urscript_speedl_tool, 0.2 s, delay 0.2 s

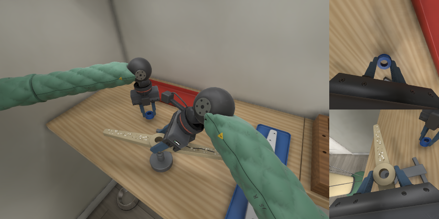R -57 381 309, -67 72 18, 30 4 95, 57. L -116 460 531, 0 100 0, 99 0 16, 35. Camera 499, -7 64 76, 99 10 0

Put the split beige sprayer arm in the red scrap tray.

speedl(in_tool([-0.022, -0.001, -0.070, -0.03, 0.22, 0.65]), a=5) # right
rq_move(147) # right
speedl(in_tool([0.001, -0.001, 0.028, 0.01, -0.01, 0.00]), a=5) # left
rq_move(134) # left
